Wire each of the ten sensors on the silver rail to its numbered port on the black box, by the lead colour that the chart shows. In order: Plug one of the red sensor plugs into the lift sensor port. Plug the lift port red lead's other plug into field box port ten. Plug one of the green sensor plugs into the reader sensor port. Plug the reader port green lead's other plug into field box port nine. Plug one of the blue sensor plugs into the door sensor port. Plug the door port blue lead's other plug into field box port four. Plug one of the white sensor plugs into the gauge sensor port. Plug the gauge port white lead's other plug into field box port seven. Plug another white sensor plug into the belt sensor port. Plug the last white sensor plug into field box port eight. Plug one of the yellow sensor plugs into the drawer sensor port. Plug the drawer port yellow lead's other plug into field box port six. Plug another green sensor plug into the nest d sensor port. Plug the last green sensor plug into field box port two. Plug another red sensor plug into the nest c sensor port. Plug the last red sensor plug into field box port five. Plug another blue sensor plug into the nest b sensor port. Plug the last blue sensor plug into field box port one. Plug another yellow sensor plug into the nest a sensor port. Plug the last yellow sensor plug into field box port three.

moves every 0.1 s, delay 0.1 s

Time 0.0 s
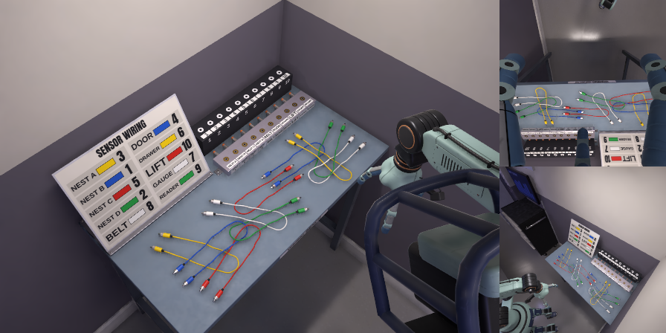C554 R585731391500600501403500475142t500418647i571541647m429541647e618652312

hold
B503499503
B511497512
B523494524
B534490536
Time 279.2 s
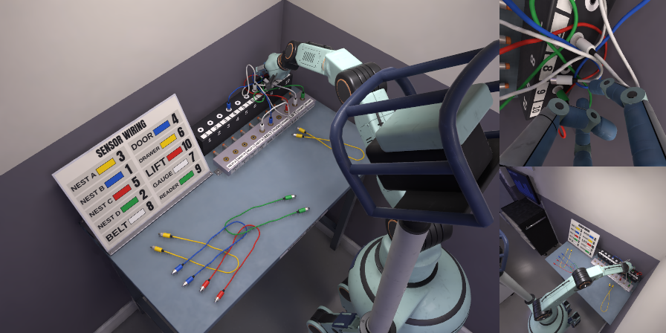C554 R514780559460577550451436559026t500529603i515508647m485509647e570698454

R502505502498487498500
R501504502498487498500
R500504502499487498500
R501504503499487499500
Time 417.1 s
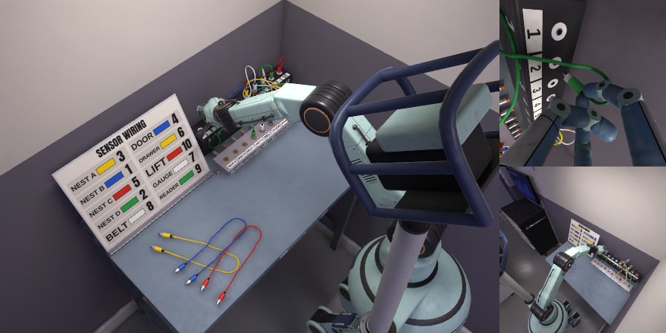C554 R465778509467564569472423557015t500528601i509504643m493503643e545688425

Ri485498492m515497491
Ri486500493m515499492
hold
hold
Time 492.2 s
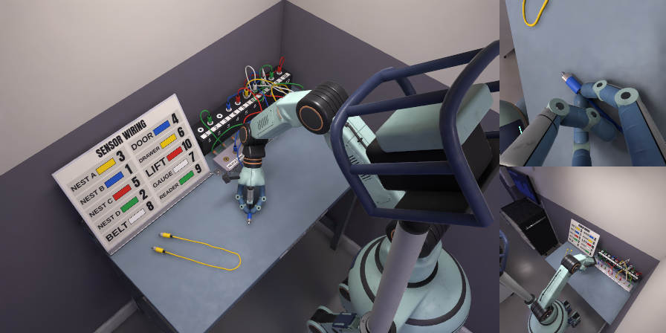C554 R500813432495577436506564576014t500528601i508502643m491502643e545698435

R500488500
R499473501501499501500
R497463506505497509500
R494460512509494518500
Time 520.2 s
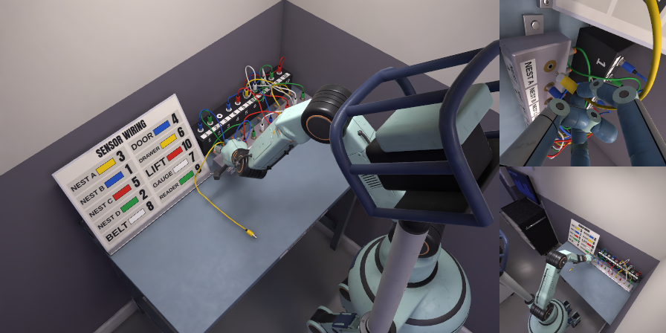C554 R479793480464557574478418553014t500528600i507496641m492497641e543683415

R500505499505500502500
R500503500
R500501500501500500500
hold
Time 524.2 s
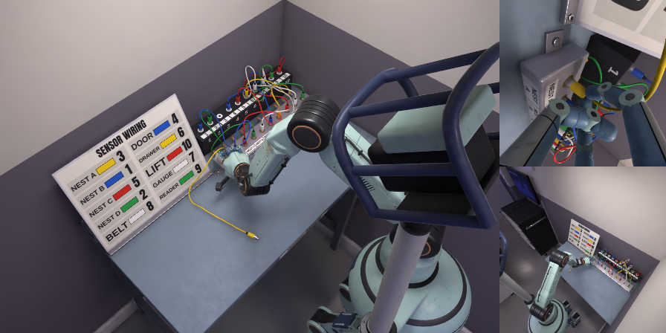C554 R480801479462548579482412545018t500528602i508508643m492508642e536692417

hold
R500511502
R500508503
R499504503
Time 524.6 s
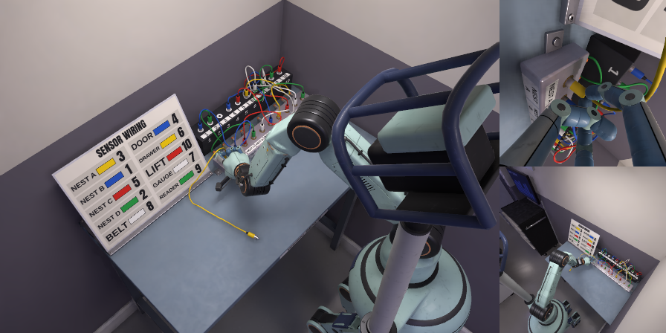C554 R480801479462548579482413545018t500528602i508508643m492508642e536692417

R499499503
R499495503
R499495503
R500496502500500500500
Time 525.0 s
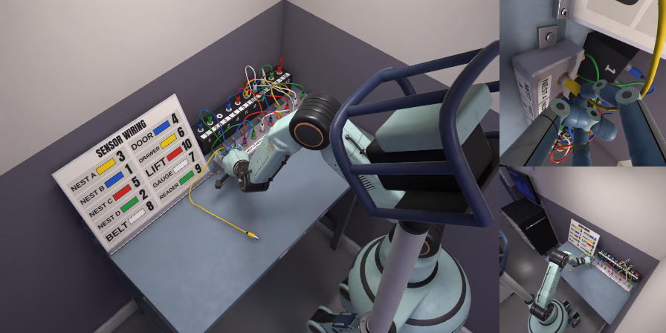C554 R479799480462550578481413546014t500528602i508499641m492500641e538690416

hold
R500499500i483499490m517498490
Rt500500498
Rm517499490
Ri504503501m496503501
Ri509505501m491505501
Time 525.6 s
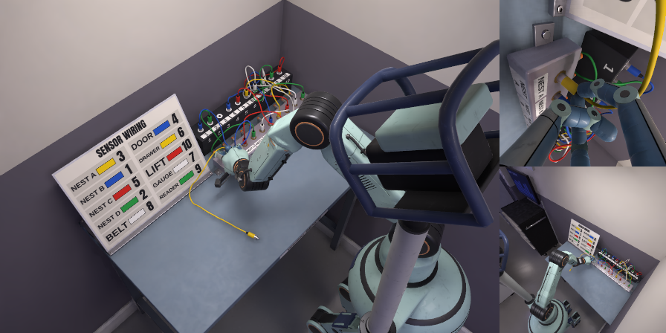C554 R479799480462550578481413546014t500528601i508497641m492497640e538689416

Ri508505499m492505499
Rt500500501i509506500m491505500
Rt500500502i505506504m495506504
Ri500505504m501505504
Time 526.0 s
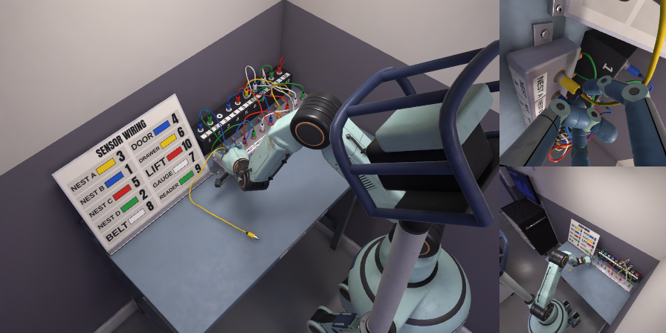C554 R479798480462550578481413546023t500528600i514501640m485501640e539689416

Ri497503503m504503503
Ri497502503m503502503
R500500500t500500498i499502502
hold
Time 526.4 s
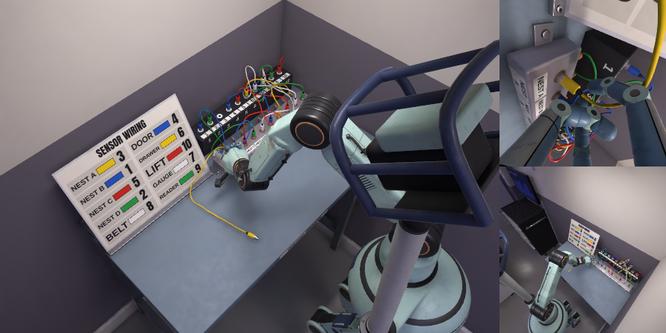C554 R479798480462550578481413546026t500528602i516507645m485507645e538689416

Rm501501501
hold
Rt500500501i500500501
R501500498
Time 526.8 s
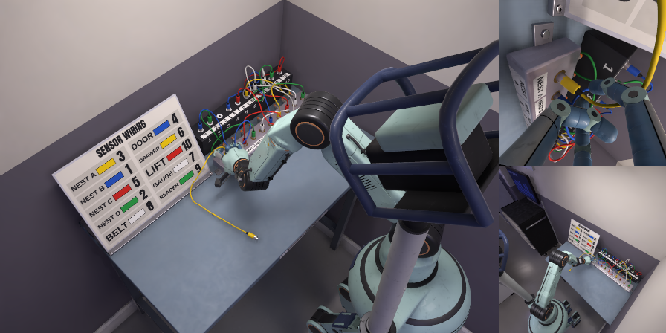C554 R479798480462550578481413546026t500528600i515508646m485509647e539689416

R506498488t500500502
R511496476
R517493464
R520492458499500498500
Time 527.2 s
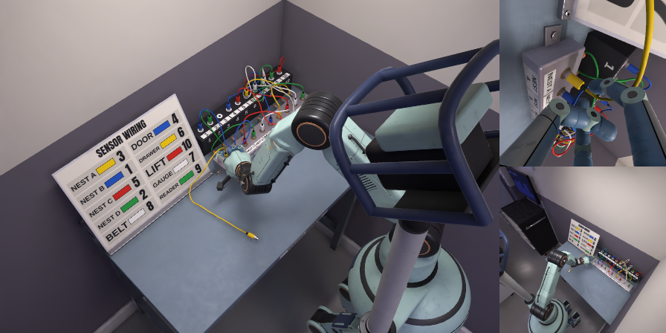C554 R482797475462550578481413546026t500528602i516508647m485509647e539687414

R516492460492497492500
R511493464484495486500
R507493467480494482500
R502494470479494481500
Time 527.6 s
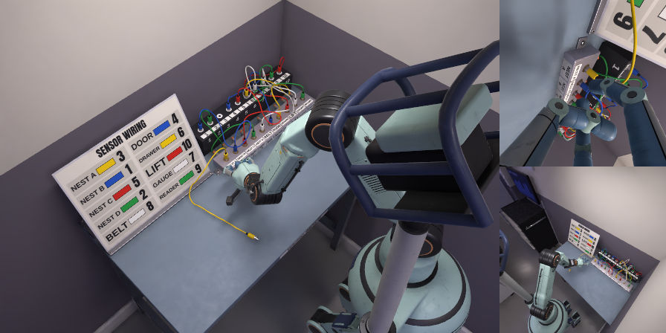C554 R489794457465562570470422554026t500528602i515508647m485509647e546676405

R497495475480494483500
R494496479482494485500
R494497481483494486500
R494498480482494485500
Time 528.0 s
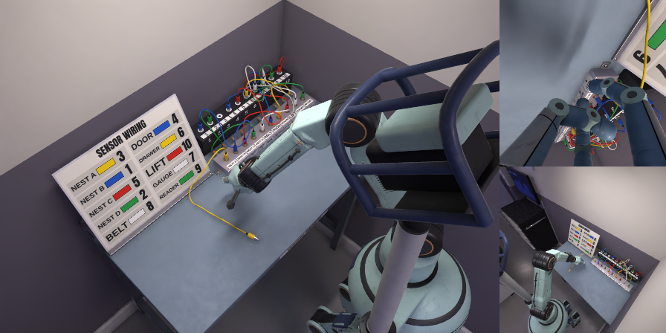C554 R490793447478583550450446567026t500528603i515508647m485509647e553670402

R494499480481494485500
R493500478480493484500
R493500478479493482500
R493502477478493481500
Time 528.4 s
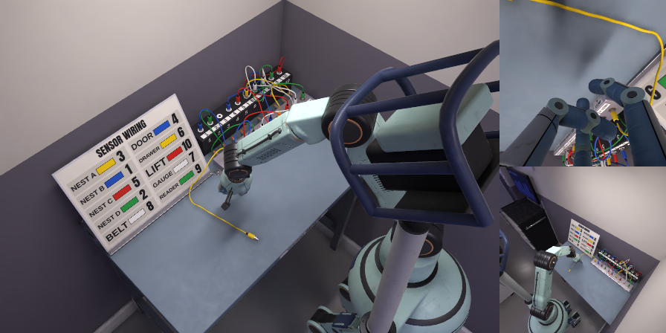C554 R488792436498597523433481572026t500528602i515508647m485509647e551672403

R493503478478493482500
R494505479478492482500
R496508480478492481500
R499512480478493481500
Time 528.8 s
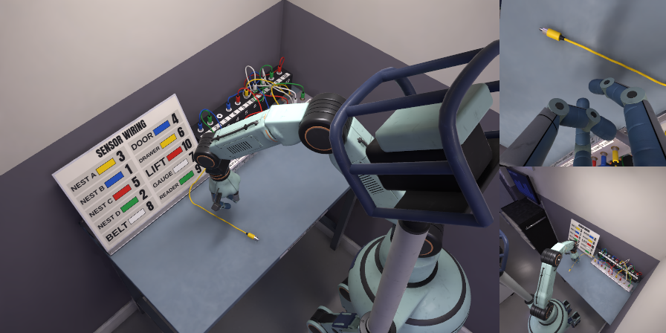C554 R487794425524597494426523563026t500528602i515508647m485509647e540683407

R502515482479494482500
R506517485482495485500
R510519488487496489500
R511517491493498494500
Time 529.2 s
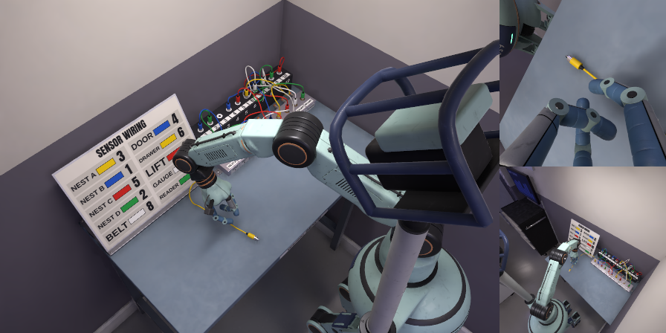C554 R489799417550582471432558545026t500528603i515508647m485509647e527702411

R509513494497499498500
R506508497
hold
hold
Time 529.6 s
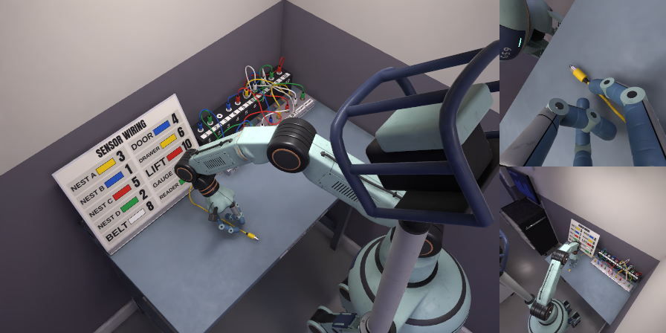C554 R493805414555577467434564539026t500528602i515508647m485509647e525706412

hold
R502503499
R504506497
R505508496501499500500
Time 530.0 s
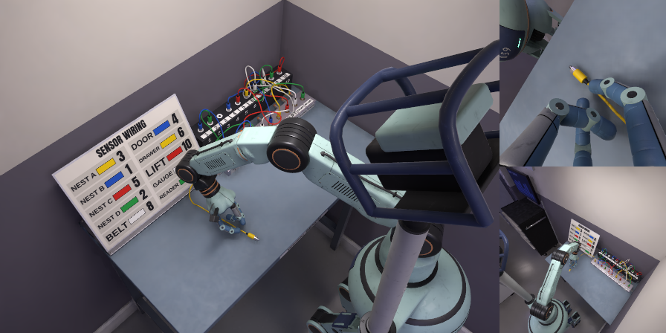C554 R494806413555576467434564539026t500528603i515508647m485509647e525706412

R506509496
R506509496
R506508496
R505508497
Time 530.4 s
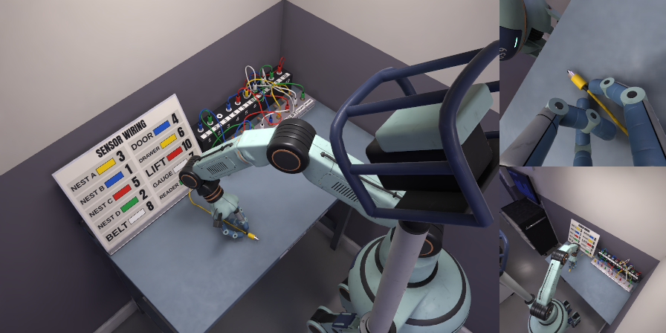C554 R496809412556577468434564539026t500528602i515508647m485509647e525706412

R502507499
R501507500
R501507500
Ri499504500m499503501
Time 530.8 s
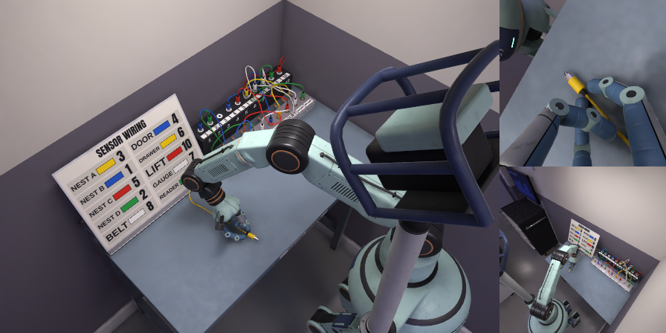C554 R497812411556577468434564539023t500528602i515505646m486506646e525707412

Ri500509501m497508502
Ri501513502m496512503
Ri501517503m494516504
Ri489504500m509503501
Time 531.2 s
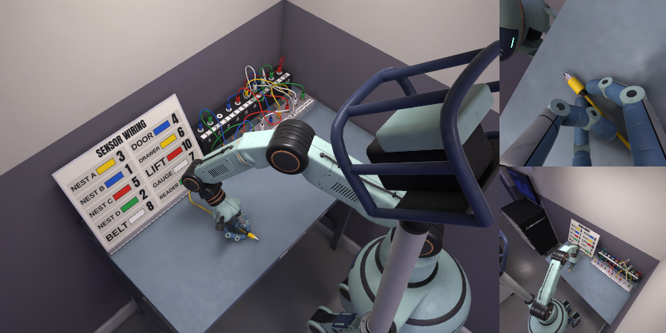C554 R497812411556577468434564539023t500528603i514505645m486505645e525707412

Rt500500498i482495490m518494490
Rt500500499i484494491
R500503500i492498495m511498494
Rt500500501i492502497m511501495
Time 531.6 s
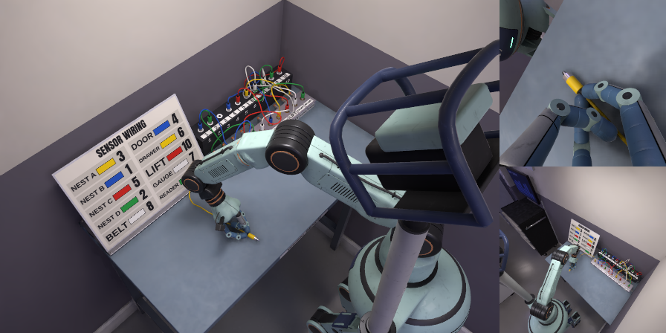C554 R497813411556577468434564539014t500528601i508503642m492502643e525708412

hold
Ri493502497m512500495
hold
hold
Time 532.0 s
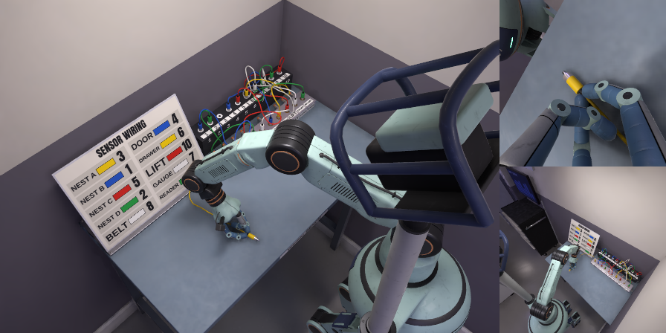C554 R497813411556577468434564539014t500528602i508503643m492503643e525708412

hold
R499487500
R499472501501501501500
R499462510507503505500t500500499i490500496m512498494
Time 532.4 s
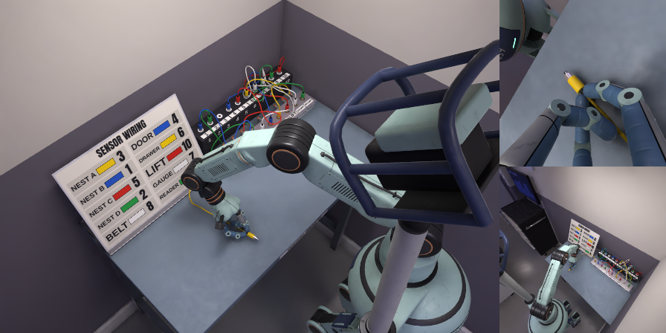C554 R497809411555577468434564539015t500528602i509505643m493504643e525706411

R497458521513506509500i488499494m513497493
R494460532515508512500t500500501i487498493m514496492
R492466540516507512500t500500501i486497493
R491471544516507511500i485497492m515496492
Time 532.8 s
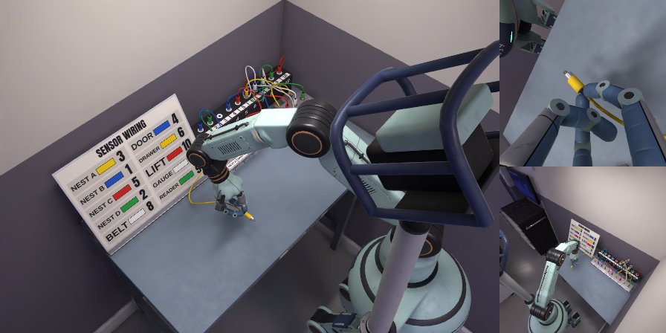C554 R495792422540589479430545556015t500529602i509504643m493504643e535690411

R491475545515507511500
R491477545514506511500
R490478547514506510500
R490480548515507510500
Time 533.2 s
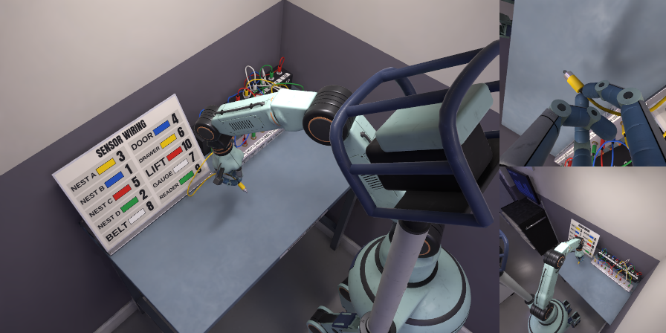C554 R490781443523597496431519570014t500529602i509504643m493503643e544681412

R490482548515506511500
R490483548515506511500
R490484548514506511500
R490486549515506511500
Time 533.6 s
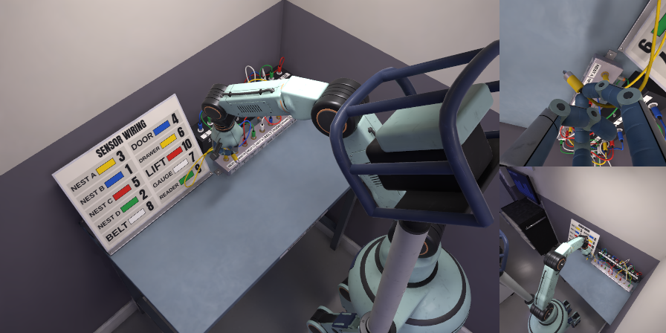C554 R485773464508599515438493578014t500529602i509504643m493503644e549678415

R490487551515507511500
R489489549515507511500
R489492550516507511500
R489494551517507512500
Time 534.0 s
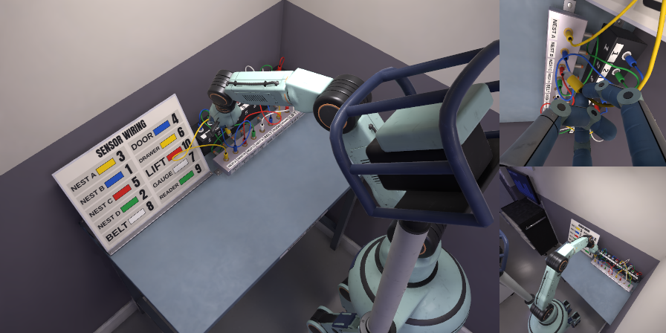C554 R480767487495593536450466580014t500528602i509503643m493503644e551678418

R489497551518508513500
R489503550519508514500
R490510547520508514500
R493519532517507512500
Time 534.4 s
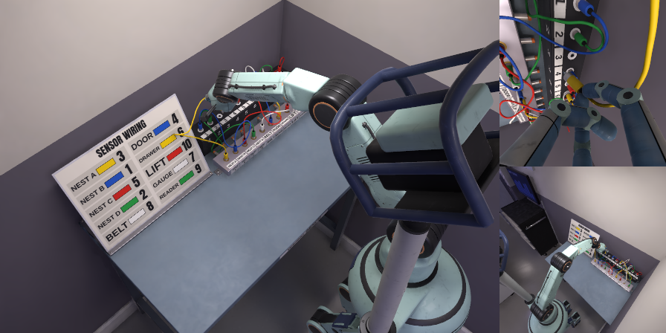C554 R475766510484578560469438572014t500529602i509503643m493503644e550683423

R495525516512505509500
R498524506507502505500
R499519501
R500510499501500501500
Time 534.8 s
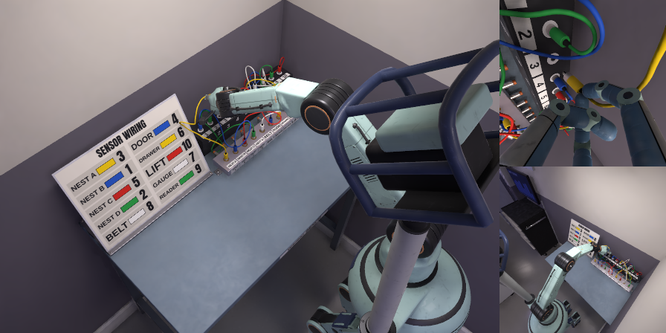C554 R473775517480567571480426564014t500529602i509503643m493503644e546689427

R500504499
R500501500
hold
Rt500499498i489495496m510495493
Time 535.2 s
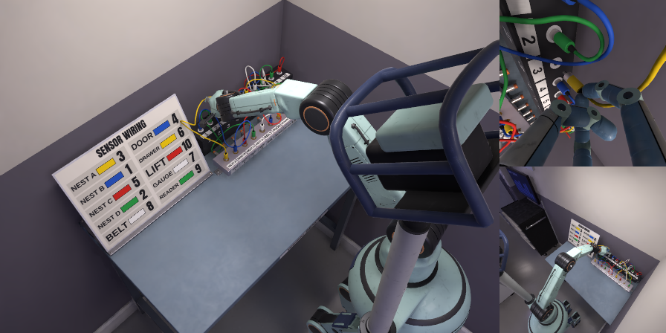C554 R473777517479567572481425564014t500529602i509503643m493503644e545690427

Ri484492488m514493489
Rt500500499i484493488m515494489
Ri485496489m516497490
Rt500500501i486499492m515500492
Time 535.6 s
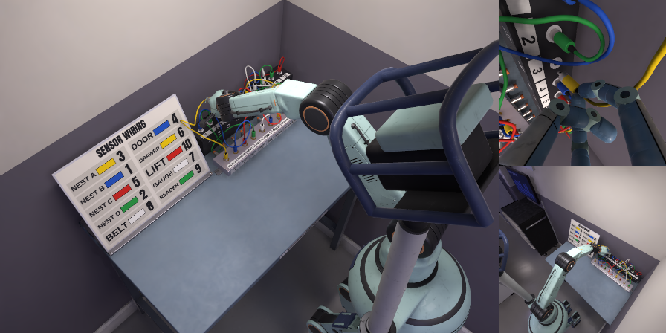C554 R473777517479567572481425564013t500528601i507498641m492497642e545690427

Rt500500501
hold
hold
hold
hold
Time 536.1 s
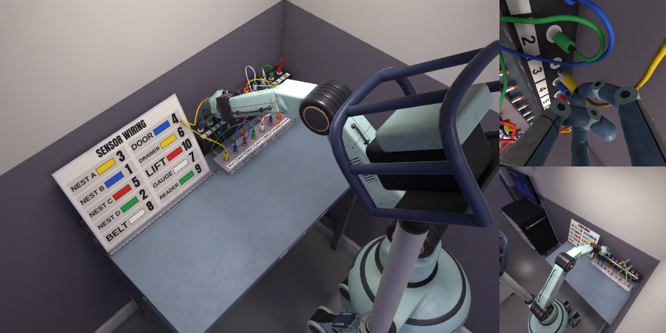C554 R473777517479567572481425564013t500528602i508498641m492498642e545690427

R500502501500500501500
R500505501501500502500
R500507502502500503500
R499507503502500504500
R500506502501500503500
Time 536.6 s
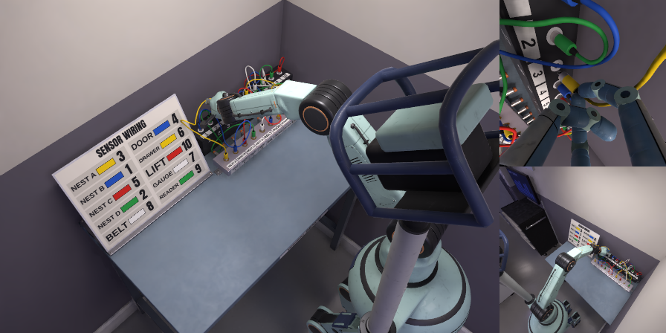C554 R473779518477565573483424563013t500528602i508498641m492498642e545691428

R500504501
R500502501500500501500
hold
hold
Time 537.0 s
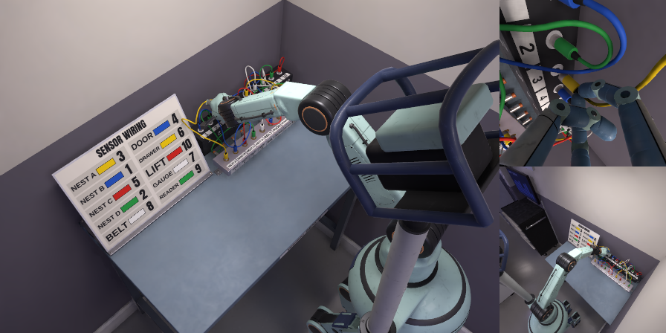C554 R473781518476564573485423562013t500528602i508499641m492498642e545692429

hold
R500501500
R500503500500500501500
R500504500
R500503500
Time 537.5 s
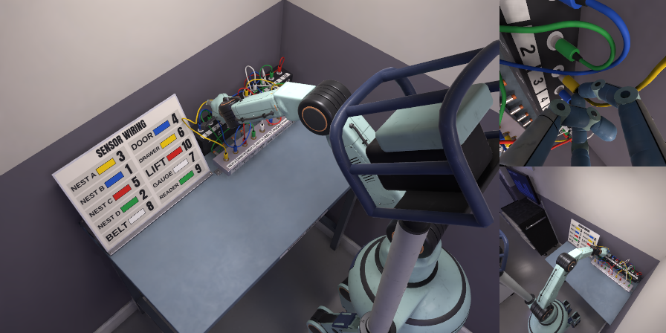C554 R473782518475563573486423562013t500528602i508499641m492498642e545692429

R500502500
hold
hold
R500503500
R500505500
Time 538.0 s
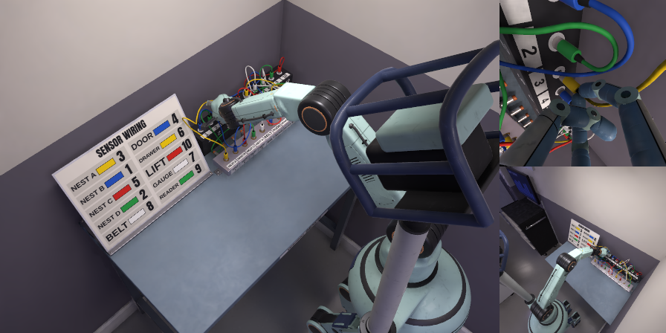C554 R473782518475563573486423562013t500528602i508499641m493498642e545692429

R500506500
R500507499
R500508499
R500509499
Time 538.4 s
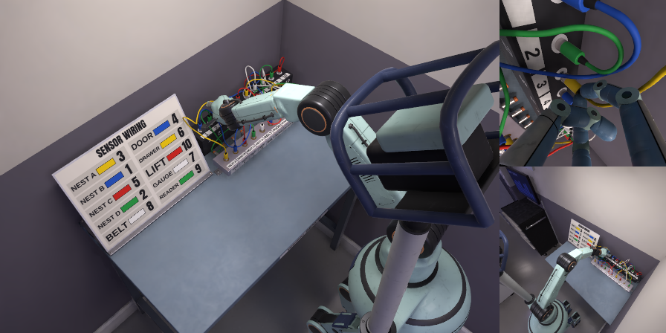C554 R473783518475563573486423562013t500528602i508501642m492501642e544693429

R500510500
R500510500
R500511500t500500501i485494491m515493491
R500512499i485493490
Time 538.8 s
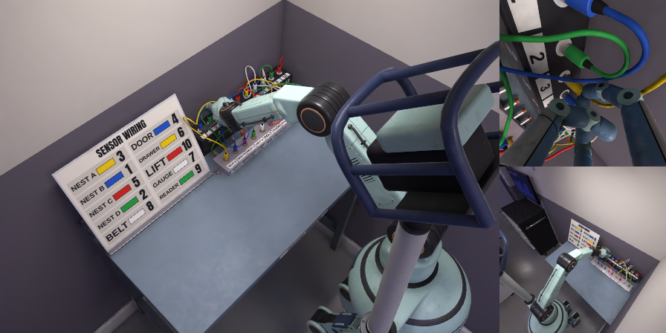C554 R473785518475563574486422561015t500528602i508504642m493505643e544693429

R500514499i485492490m514490490
R501515500t500500498i485492490m514491490
R501516500
R501516500
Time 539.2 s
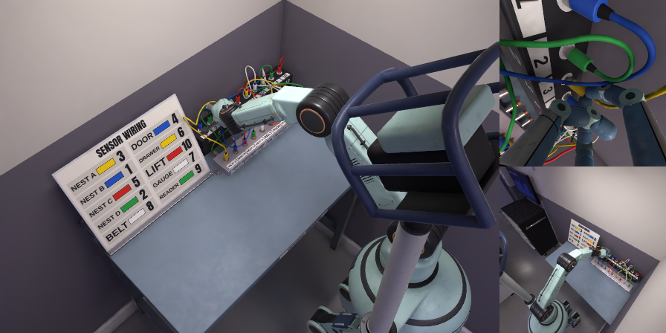C554 R473786517474562574487422561018t500528602i509507643m493508644e543694429

R501516500
hold
hold
hold
